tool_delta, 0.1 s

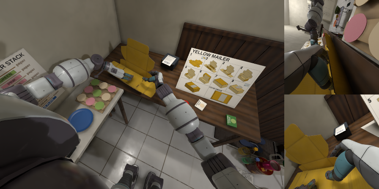R 44 660 598, -72 44 54, 65 15 75, 55, tips 22 20 153, 30 96 155, 6 95 155. L -134 697 641, 40 75 52, -84 6 54, 76, tips 21 -10 152, 30 -106 154, 6 -106 155. Base. Camera 1521, 0 84 55, 100 0 0

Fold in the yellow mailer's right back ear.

R486501496499508516499t500500500i500500500m500500499 L509500508501502498499t515499501i501500500m500500500 B500500500
